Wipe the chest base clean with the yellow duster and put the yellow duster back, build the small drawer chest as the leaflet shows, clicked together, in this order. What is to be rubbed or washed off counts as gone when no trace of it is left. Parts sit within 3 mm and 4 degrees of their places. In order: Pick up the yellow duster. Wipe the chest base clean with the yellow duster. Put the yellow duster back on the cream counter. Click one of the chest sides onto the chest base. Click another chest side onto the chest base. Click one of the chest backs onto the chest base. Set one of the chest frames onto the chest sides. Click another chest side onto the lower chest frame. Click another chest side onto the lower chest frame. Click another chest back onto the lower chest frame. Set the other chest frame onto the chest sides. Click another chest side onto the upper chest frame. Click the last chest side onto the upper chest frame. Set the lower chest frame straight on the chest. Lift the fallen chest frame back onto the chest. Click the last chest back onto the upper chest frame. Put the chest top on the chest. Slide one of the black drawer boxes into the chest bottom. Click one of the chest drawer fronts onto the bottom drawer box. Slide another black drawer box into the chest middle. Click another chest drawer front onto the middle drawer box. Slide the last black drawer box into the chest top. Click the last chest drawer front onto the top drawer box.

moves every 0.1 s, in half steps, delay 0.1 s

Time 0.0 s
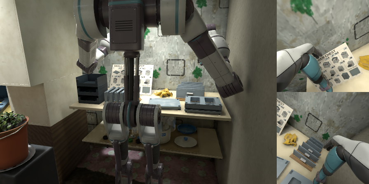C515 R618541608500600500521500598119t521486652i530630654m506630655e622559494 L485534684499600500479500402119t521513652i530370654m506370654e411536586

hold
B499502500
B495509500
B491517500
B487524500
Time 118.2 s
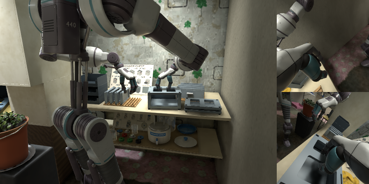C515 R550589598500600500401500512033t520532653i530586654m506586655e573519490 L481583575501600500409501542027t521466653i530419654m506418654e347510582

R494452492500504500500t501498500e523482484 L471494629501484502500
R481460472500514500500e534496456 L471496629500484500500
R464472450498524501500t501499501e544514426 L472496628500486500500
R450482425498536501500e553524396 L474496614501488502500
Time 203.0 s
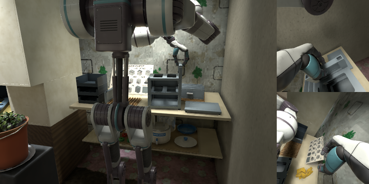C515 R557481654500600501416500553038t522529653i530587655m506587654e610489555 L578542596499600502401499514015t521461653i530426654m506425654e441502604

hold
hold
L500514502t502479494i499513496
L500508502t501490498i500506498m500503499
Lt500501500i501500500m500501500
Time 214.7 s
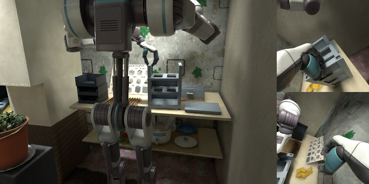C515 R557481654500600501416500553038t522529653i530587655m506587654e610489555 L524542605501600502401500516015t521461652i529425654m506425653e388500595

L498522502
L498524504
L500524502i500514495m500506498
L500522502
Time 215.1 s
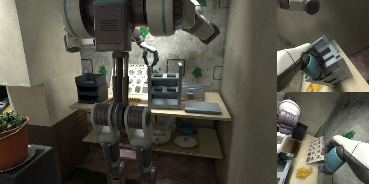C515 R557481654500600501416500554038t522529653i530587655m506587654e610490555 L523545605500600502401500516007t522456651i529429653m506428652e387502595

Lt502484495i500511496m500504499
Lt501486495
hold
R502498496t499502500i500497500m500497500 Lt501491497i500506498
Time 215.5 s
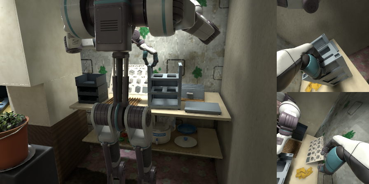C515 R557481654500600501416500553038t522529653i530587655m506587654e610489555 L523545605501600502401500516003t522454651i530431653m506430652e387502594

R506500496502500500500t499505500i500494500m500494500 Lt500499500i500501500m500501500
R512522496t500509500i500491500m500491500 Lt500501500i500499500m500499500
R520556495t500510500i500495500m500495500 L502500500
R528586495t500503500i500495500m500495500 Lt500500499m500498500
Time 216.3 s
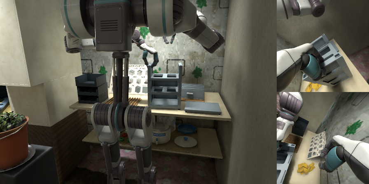C515 R567509653501600502418499557016t522539653i530576654m506576654e615506544 L523544605500600502401500516013t522459651i530426653m506425652e387501595

R546618513500538500500t500501500i500498500m500499500 L498448500500494500500e498470508
R550616515500546500500t500508498i499494499m500497499 L490436502500486500500t500499500
R555614519502552500500t500499501i500501500m499500500 L474430507498470500500i500502499
R559610522502556500500t500503499i500498499m500498499 L458438511498456500500i500503499m500502499
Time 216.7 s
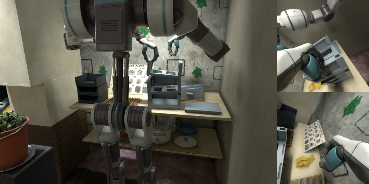C515 R578534657500600501440500580007t522545652i530571653m506574654e618517534 L522532606500600502400500504016t522459651i530424653m506422653e385495595

R561604524502558500500t499495502i500504501m500501501 L442452516498448500500
R567598524502560500500e503534466 L436468518498444500500m500504498
R573594526502560500500t500497501 L432482518498444500500t501499500i500500501
R581590526502560500500 L432490518500444498500t502498499i500499500m500506497
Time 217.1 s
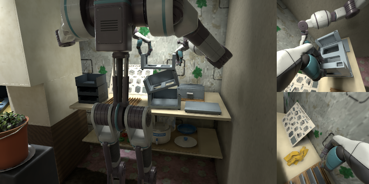C515 R592555662500600500478499598014t521541653i530575654m506575655e619525527 L509524609500600500406500466017t520461652i530426652m506421653e372490590

R587588526502558498500 L430496518500442500500t503496499m500507497
R587586522502556498500 L430498518500444500500t506494499m500508497
R582578518502548498500 L432502518500448500500t509491499m500509496e455486469
R568572512502538498500 L436504518500454500500t510490498m499510496
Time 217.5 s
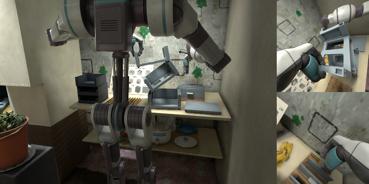C515 R610572666499600501517500599014t522540653i530575654m506575655e615531526 L495524613502600500426501432017t521462652i530426652m506423652e361488582

R544560509502528498500 L448502513500466502500t506491498
R522548505502518498500 L462502509500476502500t502496499m500503499
R508534502 L474500505500484502500t499499500
R504522500 L484500502500490500500t497500500m501501499
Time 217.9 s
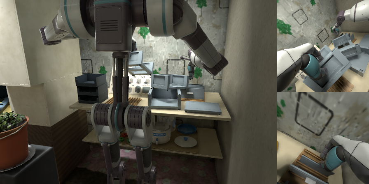C515 R617583667500600501530499595014t522540653i530575654m506575655e612534526 L486524615501600500441501419011t526456651i530422653m506429650e356487578

L492498500t496500500i500504499m500499500
Lt496500500i500505499
R498500500 Lt496500500i500505499m500499500
L502500500t498500500i500505499
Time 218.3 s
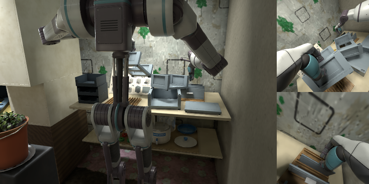C515 R617584667500600501530499595014t522540653i530575654m506575655e612534526 L485524615501600499443500418013t522458651i530424653m506425652e355487578

Lm500501500
Lm500501500
L500498500502500500500
Li499504499m500501500
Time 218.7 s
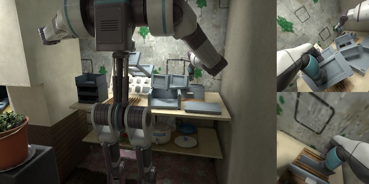C515 R617584667500600501530499595014t522540653i530575654m506575655e612534526 L485524615501600500443501418013t521458651i530425653m506425652e355487578

hold
Lt501499500i500505498
Li500505498m500500499
Lt501499500
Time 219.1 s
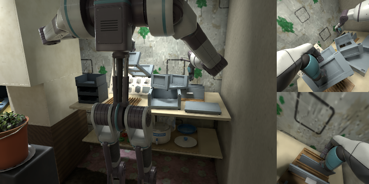C515 R617584667500600501530499595014t522540653i530575654m506575655e612534526 L485524615501600500443501418013t521459651i530426653m506425652e355487578

hold
hold
Lt501499500m501500500
R502504500
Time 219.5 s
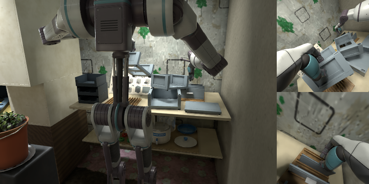C515 R617584667500600501530499595014t522540653i530575654m506575655e612534526 L485524615501600500443501418013t522459651i529426653m506425652e355487578

R504516498498500500500
R506532496 Lt501498500
R508548494496498500500
R506552494 Lm499501500
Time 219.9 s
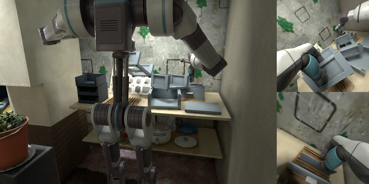C515 R618590666500600499529500596014t522540653i530575654m506575655e611535526 L485524615501600500443501418014t522459651i529426653m506424652e355487578

R504540498
R502526498
Li501504498
R500504498
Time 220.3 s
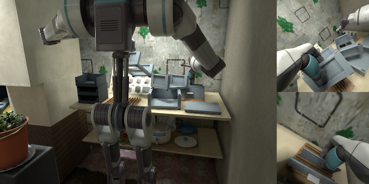C515 R618597666500600499529501596014t522540653i530575654m506575655e610537526 L485524615501600500443501418013t522459651i530426653m505425652e355487578

hold
Lt501498499
hold
Rt500504500i500497500m500497500 Lt500498499i499504498
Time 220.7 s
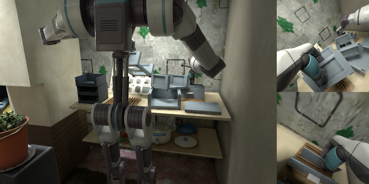C515 R618597666500600499529501596014t522540653i530575654m506575655e609537526 L485524615501600500443501418013t523459651i530426652m505425652e355487578

Rt500506500i500496500m500495500
Ri500495500m500495500
R500500500t500505500i500495500m500495500
Rt500504500i500495500m500495500 Li500504499
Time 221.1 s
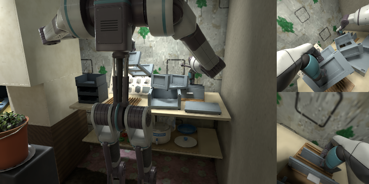C515 R618597666500600499529501596004t522546653i530570655m506570655e609537526 L485524615501600500443501418013t523458651i530425652m505425652e355487578

Rt500499500i500495500m500497500 Lm501500499
Rt500505498i500498499m500498499 Lt499497500i500505499
Rt501515494i500493496m500496497
Rt503525490i500488494m500494496
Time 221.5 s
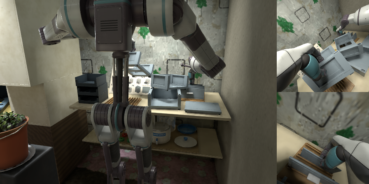C515 R618597666500600499529501596001t522547653i530568654m506568655e609537526 L485524615501600500443501418013t522458651i530426653m506424652e355487578

Rt503526490i500485494m501492496
Ri499485494m501492496
Rt502524491 Lm499501500
hold
Lt501498499
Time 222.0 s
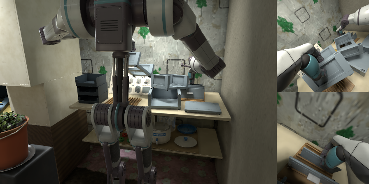C515 R618597666500600499529501596000t522549653i529568654m506568654e609537526 L485524615501600500443501418013t522458651i530426653m506424652e355487578

hold
hold
L494498500t499505502i500496502m500499503
L488498502t499506503i500495502m500500503
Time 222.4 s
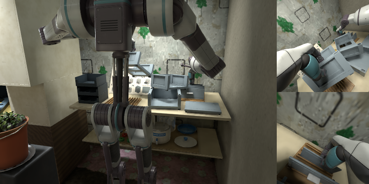C515 R618597666500600499529501596000t521549653i529568654m506568654e609537526 L484524615501600500443501418014t522459651i530425653m505424653e355487578

L480498505t499506502i500495501m501502502
L474500507t500497499i500502499m501500499
L468500507t501484496i500511498m501504498
L468500507t502476493i500516496m500506497
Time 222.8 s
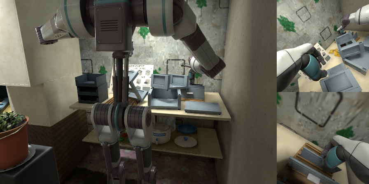C515 R618597666500600499529501596000t521549653i529568654m506568654e609537526 L480524617501600500443501418014t521459652i530424654m506425654e351486574

L470500507t500501501i500498501m500503501
L478500507t499506503i500496502m499502501
L484500504t499508504i500498502m500502502
L490500502t500500502m500504501
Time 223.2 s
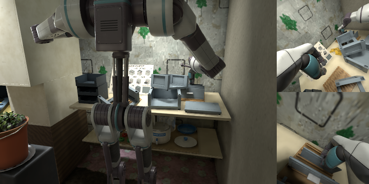C515 R618597666500600499529501596000t521549653i529568654m506568654e609537526 L474524618501600500443501418009t521457653i530426655m506429654e347484570

Lt500496500i500505500m500505500
Lt500494500i500504500m500505500
Lt500494500i500504500
Li500505500
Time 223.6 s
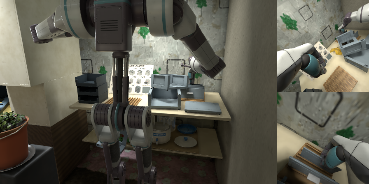C515 R618597666500600499529501596000t521549653i529568654m506568654e609537526 L474524618501600500443501418000t521451653i530432655m506435655e346484569

Lt501494498i500504499m500503499
Lt502485494i499510496m500505497
Lt502480492i499513494m500507496
Lt502484494i499511496m500504498
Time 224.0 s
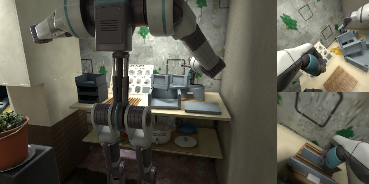C515 R618597666500600499529501596000t521549653i529568654m506568654e609537526 L474524618501600500443501418000t521447652i529434654m506438653e346484569

Lt501493498i500506498m500501500
Lt501500500i501501500m500498501
Lt500501500
hold
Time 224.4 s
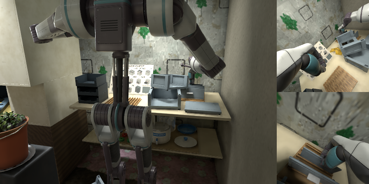C515 R618597666500600499529501596000t521549653i529568654m506568654e609537526 L474524618501600500443501418000t521449653i530434655m505437654e346484569

Lt500499499
L506502502t500500499i500499500m500498501
L518506504498502500500t500509501i500491501m500489501
L538512507498504502500t500520501i500480502m501486500
L562520512498506502500t500523501i500477500m501481500e553518549
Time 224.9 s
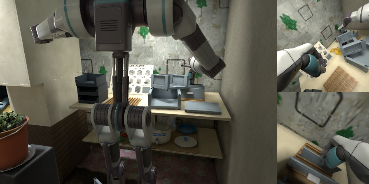C515 R618597666500600499529501596000t521549653i529568654m506568654e609537526 L476525618501600499442500419003t521453653i530429655m505431655e350486573

L586528518496508500500i500485499m500484500
L605534521496510500500m500488501
L617538521496512502500t501502500m500494500
L621538523496512502500e612532567
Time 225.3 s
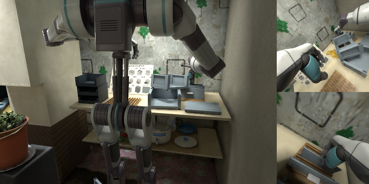C515 R618597666500600499529501596000t521549653i529568654m506568654e609537526 L495531622500600496437497423041t521473653i530411655m506412655e368493587

L621538523496512502500
L619538521496512502500
L619538521496512500500
L621538523496512500500e613522537
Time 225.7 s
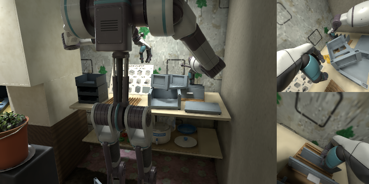C515 R618597666500600499529501596000t521549653i529568654m506568654e609537526 L520539626497600492430492429042t521473653i530411655m506411654e393499598

L621538523498510500500e617516533
L621538523498510502500e619516525
L617538523498512500500e614516517
L609534521498510500500
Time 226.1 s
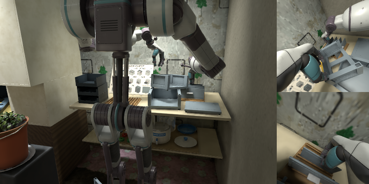C515 R618597666500600499529501596000t521549653i529568654m506568654e609537526 L546548631494599489425488435042t521473653i530411655m506411654e418502603

L588532516498508500500
Rt503523491m500491496 L566528510498506500500
L538536507
L514552500502502498500
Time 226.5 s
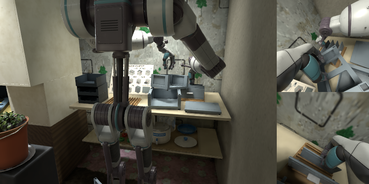C515 R619597666500600499529501596000t521549653i529568654m506568654e609537526 L563554634492599487421486440042t521473653i530411655m506411654e434504604

L498574494e496534488
L494588490e492540484
L494588490e492542484
L496574492e494536484
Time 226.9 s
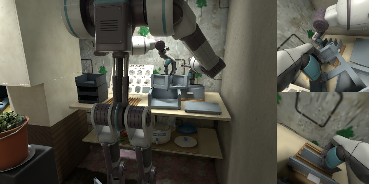C515 R618597666500600499529501596000t521549653i529568654m505568654e609537526 L563570633493599487421486441042t521473653i530411655m506411654e433512601

L496552494e496524488
L498530496
L498520496
L498510498
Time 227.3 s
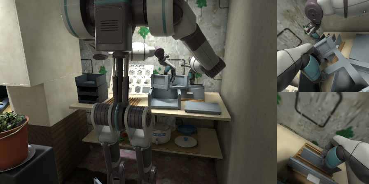C515 R618597666500600499529501596000t521549653i529568654m505568654e609537526 L562580631493599488421487440042t521473653i530411655m506411654e433516599

hold
hold
hold
hold
L498508496
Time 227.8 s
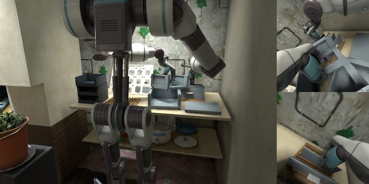C515 R618597666500600499529501596000t521549653i529568654m505568654e609537526 L562581631493599488421487440042t521473653i530411655m506411654e433516599

L498520494
L496532492500498500500
L496538492
L496532494
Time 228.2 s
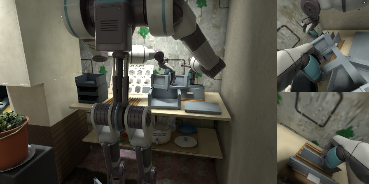C515 R618597666500600499529501596000t521549653i529568654m505568654e609537526 L562587630493599488421487440042t521473653i530411655m506411654e432520597

L498522496
L500512498
L500506500
hold
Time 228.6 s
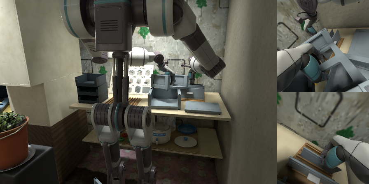C515 R618597666500600499529501596000t521549653i529568654m505568654e609537526 L561590629493599488421487440042t521473653i530411655m506411654e432521596

hold
Lt500497500i499502500m500502500
Lt500494500i499505500m500505500
Lt500491500i500508500m500508500
Lt500489500i500510500m500510500
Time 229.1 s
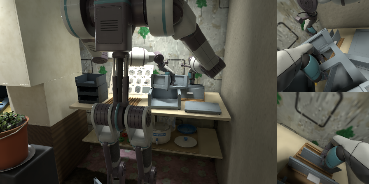C515 R618597666500600499529501596000t521549653i529568654m505568654e609537526 L561590630493599488421487440032t522468653i530415655m506415654e432521596

Lt500499500i500505500m500505500
Lt500496499i500502499m500501499
Lt501486496i500507498m500503498
Lt502476493i500513496m500506497
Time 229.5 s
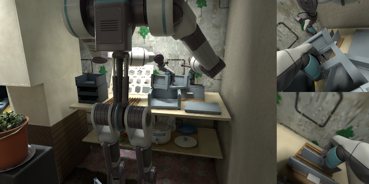C515 R618597666500600499529501596000t521549653i529568654m505568654e609537526 L561590629493599488421487440028t521467653i530418655m506418655e432521596

Lt503474492i500515495m500508497
Lt503474492i499517495m500510497
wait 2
L500488500
L500476498
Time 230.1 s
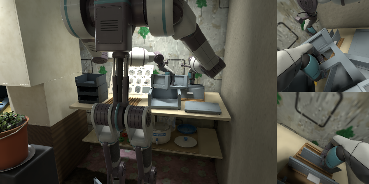C515 R618597666500600499529501596000t521549653i529568654m505568654e609537526 L561590629493599488421487440026t521465653i529419654m506418655e432521597

L500464498504504498500
L498462498506508498500e486478510
L498466498508510496500
L498470500508510494500
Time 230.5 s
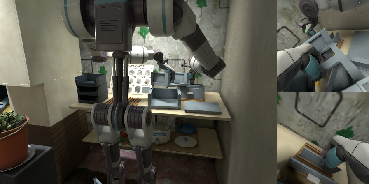C515 R618597666500600499529501596000t521549653i529568654m505568654e609537526 L561583629494599491419490442026t522465653i529419655m506418655e430518598

L498478496508512494500
L498478498510512494500
L500482498508510494500
L498486498506506496500
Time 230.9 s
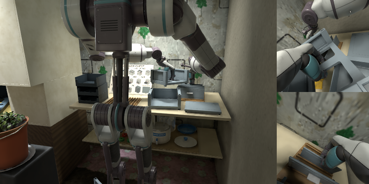C515 R618597666500600499529501596000t521549653i529568654m505568654e610537526 L561578629498600498414497449026t522465653i529419654m506419655e426517599

L500492498502504498500
hold
hold
hold
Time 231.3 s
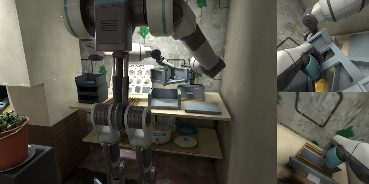C515 R618597666500600499529501596000t521549653i529568654m505568654e609537526 L561577629499600500413499451026t522465653i529419654m506419655e425516599

hold
L496500492500506500500t502475492
L492500484502512498500
L487500472502520498500
L483500464500526500500
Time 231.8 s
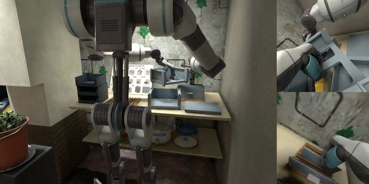C515 R618597666500600499529501596000t521549653i529568654m505568654e610537526 L560577627500600500410500456026t522465653i529419654m506419655e423516598

L483500460500530500500
L483500460500530500500e478484505
L483500460500530500500e480484505
L483500458500532500500e482486502
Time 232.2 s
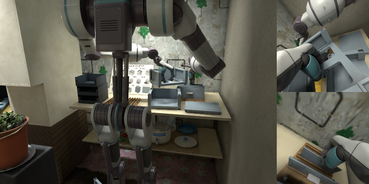C515 R618597666500600499529501596000t521549653i529568654m505568654e610537526 L556578619500600501403500476026t522465653i529419654m506419655e418514599

L483498458500532500500e484488500
L483500458500532500500e486490502
L483502460500532500500e488492500
L483504460500530500500e490496500
